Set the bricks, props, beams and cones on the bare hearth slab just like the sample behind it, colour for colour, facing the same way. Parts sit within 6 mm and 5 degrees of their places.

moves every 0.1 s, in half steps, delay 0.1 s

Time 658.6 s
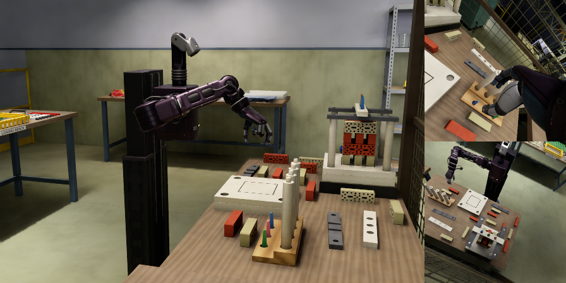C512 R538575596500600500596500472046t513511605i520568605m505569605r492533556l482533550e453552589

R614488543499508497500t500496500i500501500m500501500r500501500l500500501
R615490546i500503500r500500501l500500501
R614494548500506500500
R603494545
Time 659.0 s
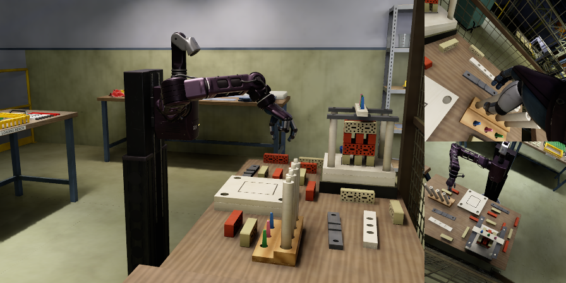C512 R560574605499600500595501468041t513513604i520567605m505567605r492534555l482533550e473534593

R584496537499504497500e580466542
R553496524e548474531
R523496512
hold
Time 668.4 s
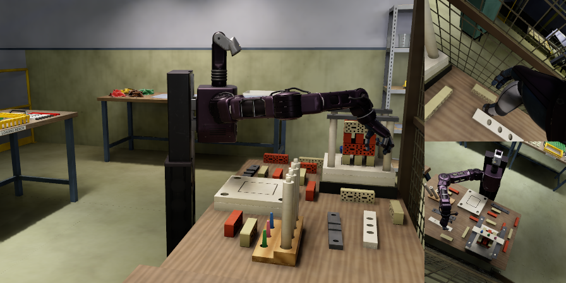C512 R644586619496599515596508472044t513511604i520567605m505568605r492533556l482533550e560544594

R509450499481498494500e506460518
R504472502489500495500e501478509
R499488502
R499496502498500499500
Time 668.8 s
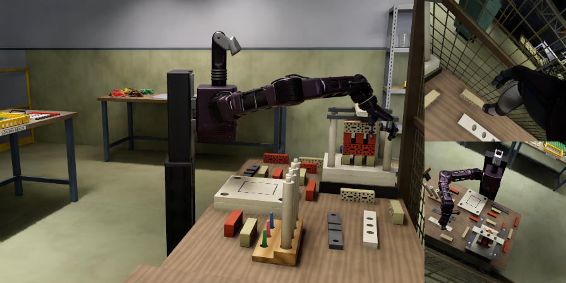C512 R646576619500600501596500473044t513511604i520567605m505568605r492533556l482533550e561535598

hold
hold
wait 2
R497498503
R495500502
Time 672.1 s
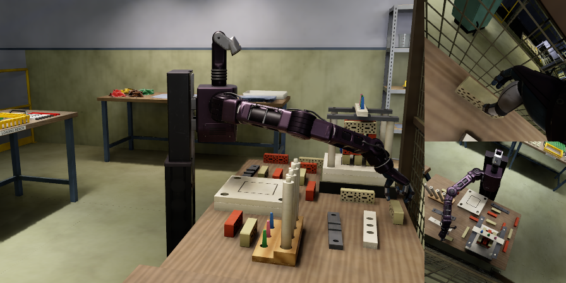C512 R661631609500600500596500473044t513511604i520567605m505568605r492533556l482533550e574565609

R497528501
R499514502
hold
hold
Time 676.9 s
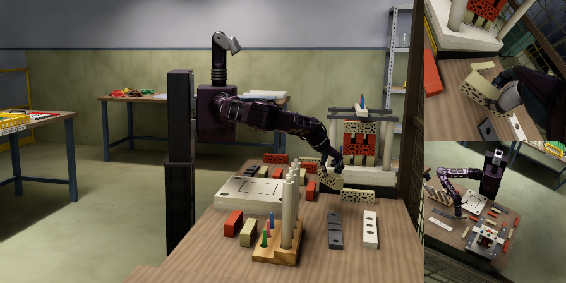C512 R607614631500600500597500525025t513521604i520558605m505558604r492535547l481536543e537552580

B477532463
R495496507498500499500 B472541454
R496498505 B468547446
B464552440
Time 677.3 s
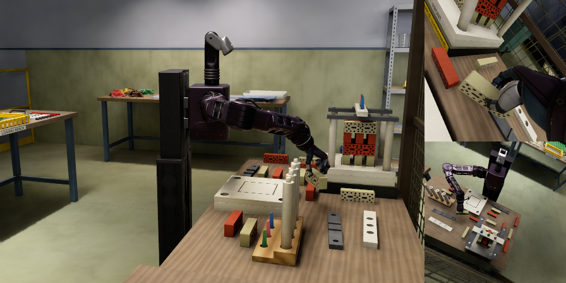C512 R592613633500600500599500515025t513521604i520558605m505558604r492535547l481536543e517552589

B462555437
B461558435
B462557436
Ri498486496m500489497r499501499 B463554439
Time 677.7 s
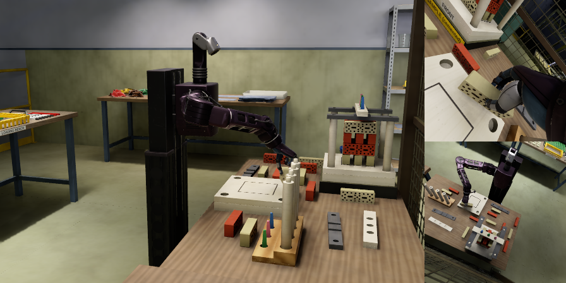C512 R565613640500600500600500497025t513521604i520558605m505558604r492535547l481536543e484552610

B466550443
B469544449
B475536458
B480528468
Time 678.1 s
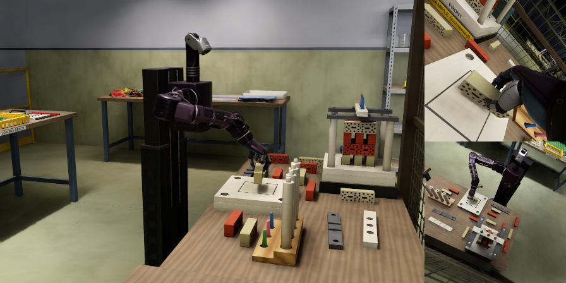C512 R542613651500600500598500481025t513521604i520558605m505558605r491536547l481536543e457552634

B487519479
B493508490
hold
hold
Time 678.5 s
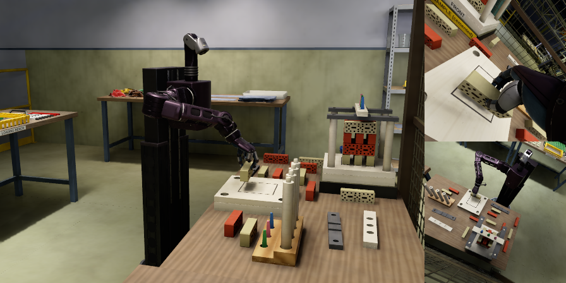C512 R533613656500600500597500474025t513521604i520558605m505558605r491536547l481536543e447552646

hold
hold
hold
hold
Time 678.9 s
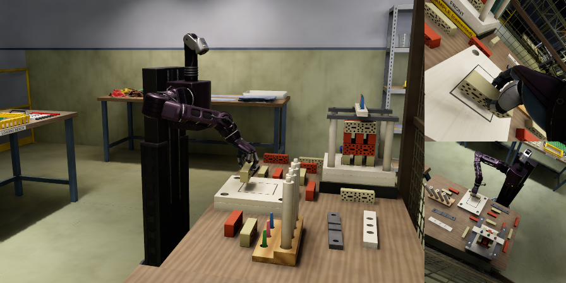C512 R533614656500600500597500474025t513521604i520558605m505558605r491536547l481536543e447552645

hold
R497506503
R496514505
R496512505
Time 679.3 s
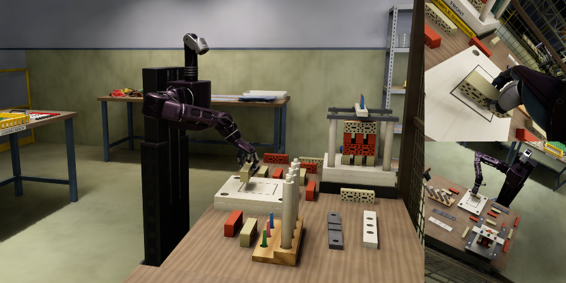C512 R533614656500600500597500474025t513521604i520558605m505558605r491536547l481536543e447553645

hold
hold
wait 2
R499512502500502500500
R500524500500504500500
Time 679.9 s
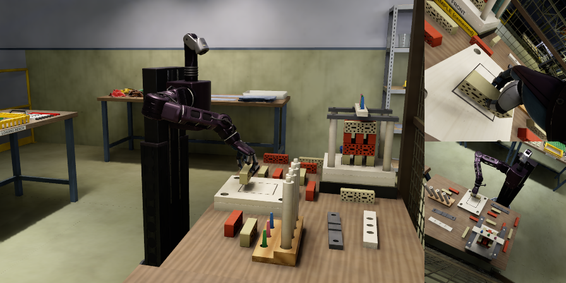C512 R532616656500600500597500474025t513521604i520558605m505558605r491536547l481536543e447553645

R500530500500504500500
R499528502
R499522502
R499516502
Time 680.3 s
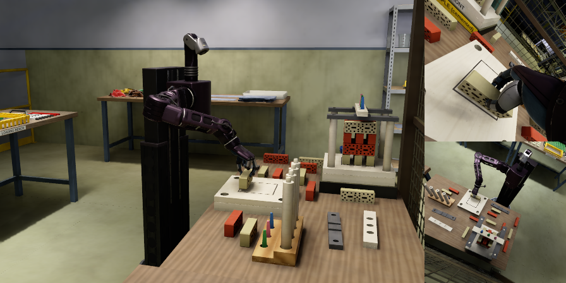C512 R532621656500600500596500472025t513521604i520558605m505558605r491536547l481536543e448555645

R499508502
hold
hold
R501500503
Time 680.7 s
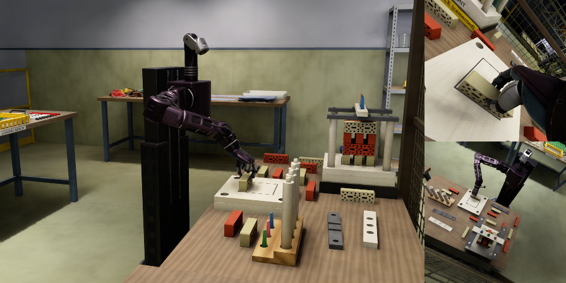C512 R532623656500600500596500472025t513521604i520558605m505558605r491536547l481536543e449556645

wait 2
R501502503t502513496i499493498m500494498
Rt501500500i500499500m500499500
Rt500498500i500502500m500502500
Rt500497500i500504500m500504500
Rt500497500i500504500m500504500
Rt500498500
R499488502t500498500i500501500m500501500r500499503l500499503
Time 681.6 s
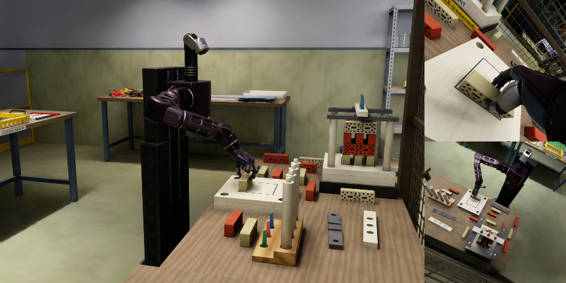C512 R532624656500600500596500472032t512517604i520562605m505562605r491536547l481536543e449556645

R499472502
R501452507r500498506l500499503
R505438515r500499503l501498504
R515446541
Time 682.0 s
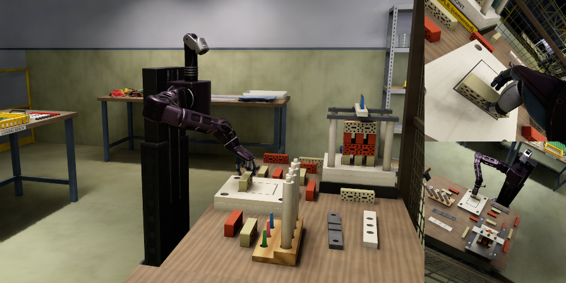C512 R532619656500600500596500472035t512516604i520563605m505563605r491535550l481534545e448555645

R528476574r500500502l500500501e552482496
R538504600r501499502l500500501
R543518611r500500502l500500501
R541524615t500501500r500500502l501500502
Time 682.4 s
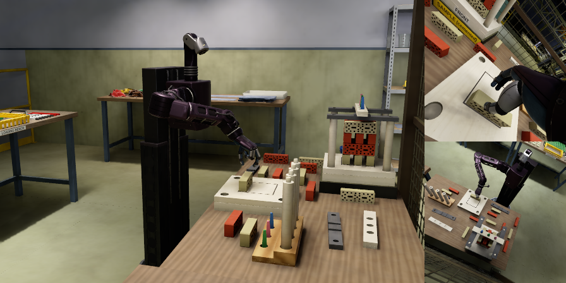C512 R536613668500600500596500472035t512515604i520563605m505563605r492534554l481533548e456552645

R541524615e616514512
R540524616e626514524
R541524615
R540522616e628516547
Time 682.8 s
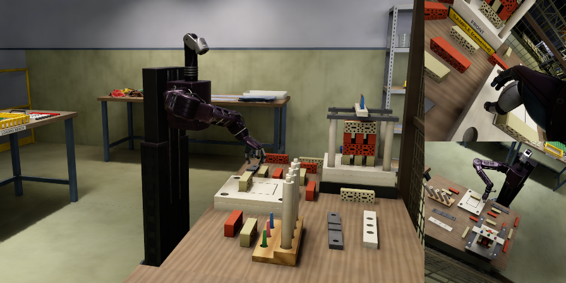C512 R544618690500600500596500472034t512516604i520563605m505563605r492534555l482533550e479554647

R541522615e631498565
R539522614e634470584
R539522609e624462597
R532520594e601464596
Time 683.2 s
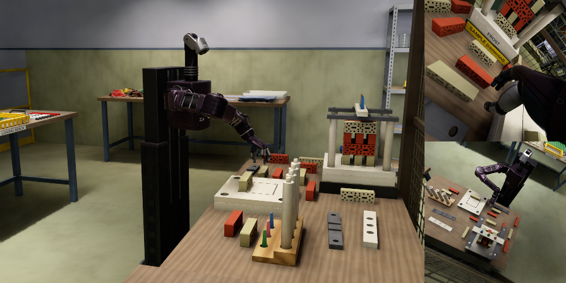C512 R552622712500600500596500472034t512516604i520563605m505563605r492534555l482533550e505554660

R526514574e573470580
R515508547e543478553
Re519492527
R501500507
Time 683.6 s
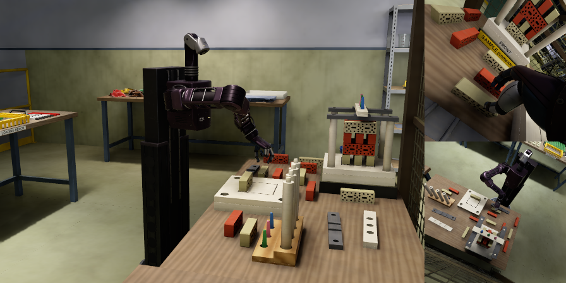C512 R557626726499600500596501472034t512516604i520563605m505563605r492534555l482533550e520548675

hold
hold
hold
R499514502t500495500i500505500m500505500
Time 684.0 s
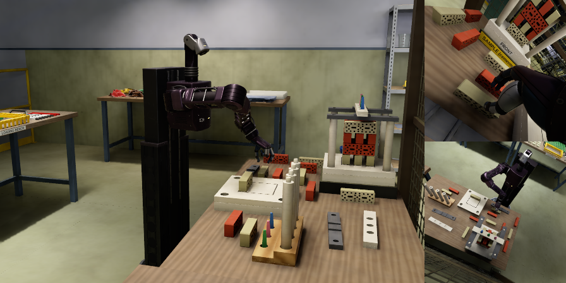C512 R558626727500600500596500472034t512516604i520563605m505563605r492534555l482533550e521548676

R499532502
R499544502500498500500
R499546502e507532505
R499540502
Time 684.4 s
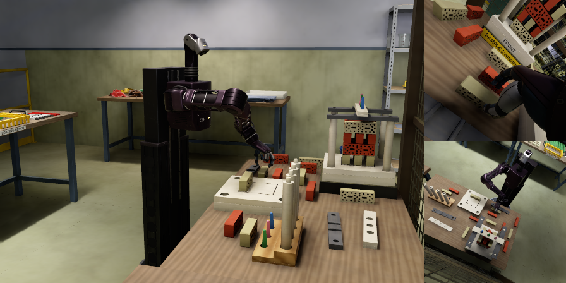C512 R558632727499600500596501473043t512512604i520567605m505568605r492534555l482533550e521552676

R499530502
R498518504
hold
hold
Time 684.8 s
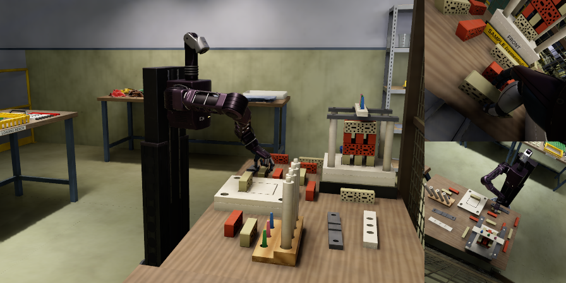C512 R558637727499600500596501473044t512512604i520567605m505568605r492534555l482533550e522557677

hold
Rt500512500i500488500m500488500
hold
Rt500511500i500488500m500488500
Rt501501500i499500500m500500499
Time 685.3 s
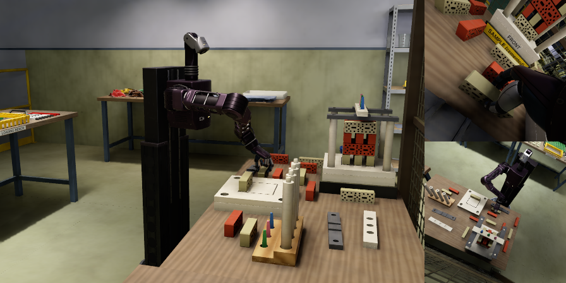C512 R558637727500600500596500473028t512519604i520559605m505560605r492534555l482533550e522557677

R499500502t501511497i499496498m500497497r500500498l500500499
Rt502521493i499492497m499492496l500500498
Rt502524492i499488497m499489496r500500497
Rt502525491i498486496m499487496l501500498
R499486502r500500498l501500498
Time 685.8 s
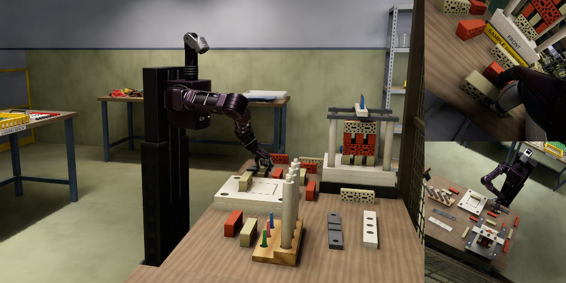C512 R558637727499600500596501473025t513521604i520559605m505559605r492534554l482533549e522557677

R499462502r500500498
R500438496i499486496r500500498l500500498
R502422486e482434482
R504426458r500500498l500500498e464434466
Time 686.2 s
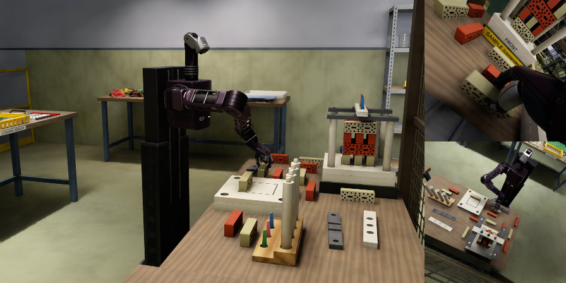C512 R558631727500600500596500473025t512522604i519559605m505558605r492533551l482533546e521553676

R510440428e448440452
R511458401e430454438
R513472386r500501499l500501499e422466437
R509480380
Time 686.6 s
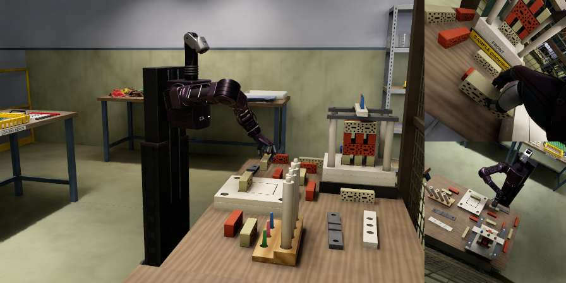C512 R559620715500600500596500473025t512521604i520558605m505558605r492533549l482533544e512541667

R503484378e410502436
R492486380e400520434
R479490379r500501499l500501499e395524441
R464492383e393524451
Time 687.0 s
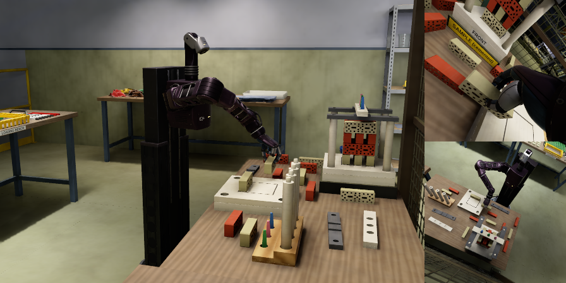C512 R560617691500600500596501473025t512521604i520558605m505558605r492534548l482534544e495541655

R454494388e391520461
R447496393498502499500e389522469
R443498398t502524491r499501499e398526479
R448496411e412520487
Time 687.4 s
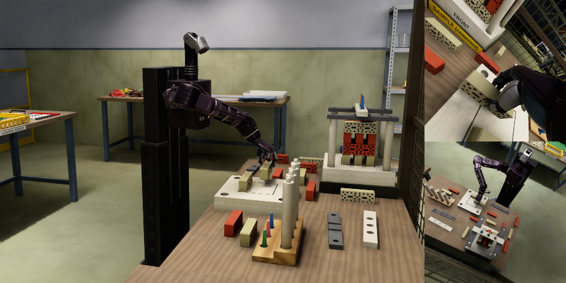C512 R552616668500600500596500473025t512521604i520558605m505558605r492535547l482535543e474545647

R459496431e431518493
R476498460e456512497
R490498483e481508499
hold
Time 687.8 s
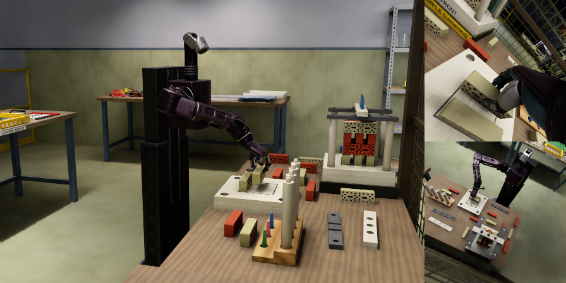C512 R544616653500600500596500472025t512521604i520558605m505558605r491536547l482535543e460549645

hold
R499498502
hold
hold
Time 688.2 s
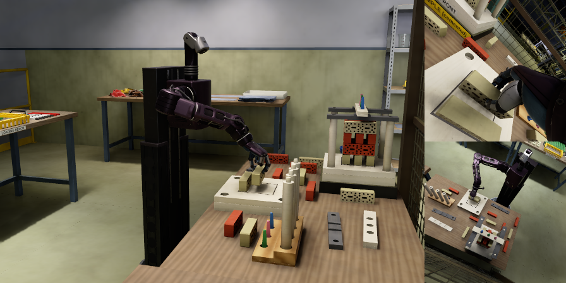C512 R544616653500600500596500472025t512521604i520558605m505558605r491536547l482535543e460549645

hold
R500510504
R500524504
R498530504
R499526502
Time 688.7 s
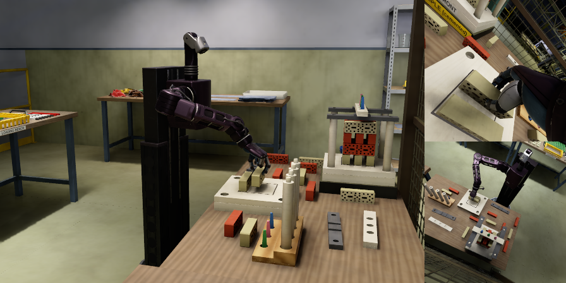C512 R544618653500600500596500472025t512521604i520558605m505558605r491536547l482535543e460550645

R499520502
R499516502
hold
hold
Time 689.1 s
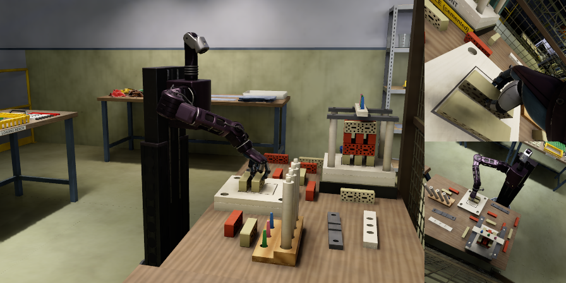C512 R544623653500600500596500472025t512521604i520558605m505558605r491536547l482535543e461553644

Rt501524491
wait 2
R501502503t500513497i499493499m500494498
Rt501500500i500499500m500499500
Rt500498500i500502500m500502500
Rt500497500i500504500m500504500
R499500502t500497500i500504500m500504500
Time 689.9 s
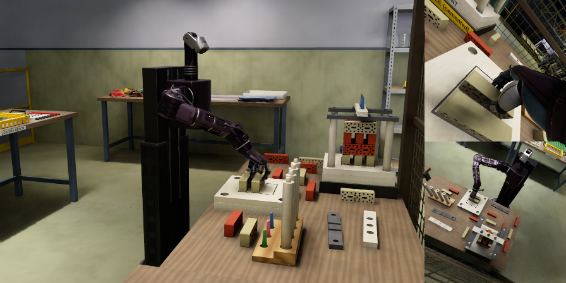C512 R544624653500600500596500472029t512519604i520560605m505560605r491536547l482535543e461553644

Rt500498500i500502500m500502500
R499488502t500498500r500500501l500500501
R499472502t501499500r500498505l500498504
R502454505r500499504l500499503
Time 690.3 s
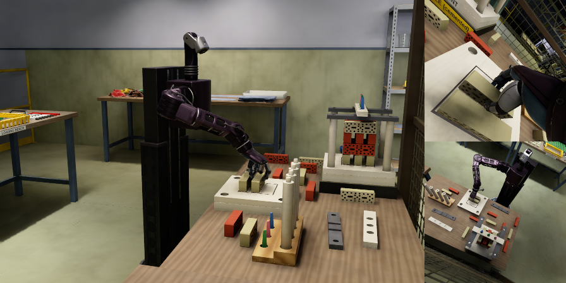C512 R544623653500600500596500472034t512516604i520563605m505563605r491536548l481535543e461553644

R508438512m501500500l501498504
R526446530r500500502l500500502e523474503
R550472558e559480505
R569500579r500500502l500500501e589494509
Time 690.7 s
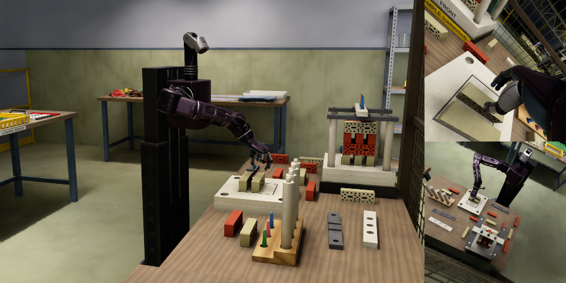C512 R547613656500600500596500472034t513516604i520563605m505563605r491534552l481533547e461549645

R578514589l501500501e604502515
R577520591500502500500r500500502l501500501e607510523
R575520590l501500501e604514530
R577520591e605518539
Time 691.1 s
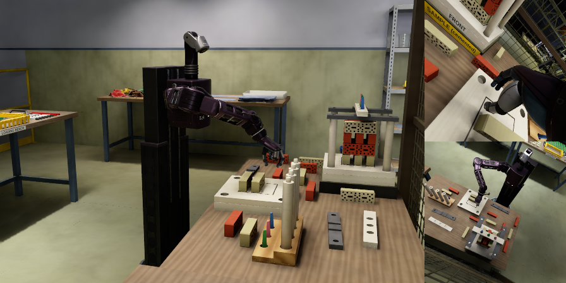C512 R561616672499600500596500471034t513516604i520563605m506563605r491534554l482534549e480548648

R578518589r500500501e604516548
R579518591l500499501e601518555
R575520590e594518561
R575520590501502498500
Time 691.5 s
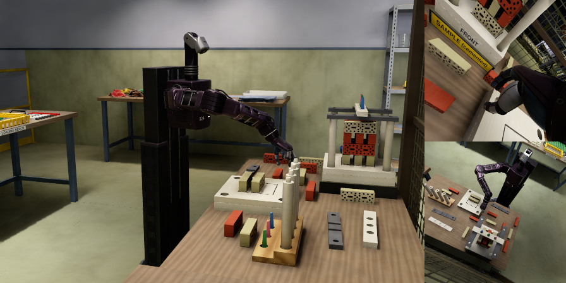C512 R577619689499600500596501471034t513516604i520563605m506563605r491534555l482533550e500551657

R575518590
R576518588
R573518585e573522585
R562516574
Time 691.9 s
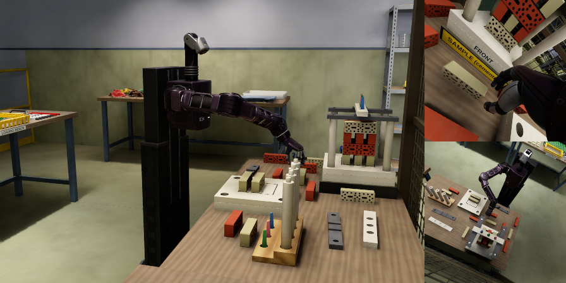C512 R591624706499600500596501470034t513516604i520563605m506563605r491534555l482532550e517556670

R548512557
R528508536
R513502516
R502500505
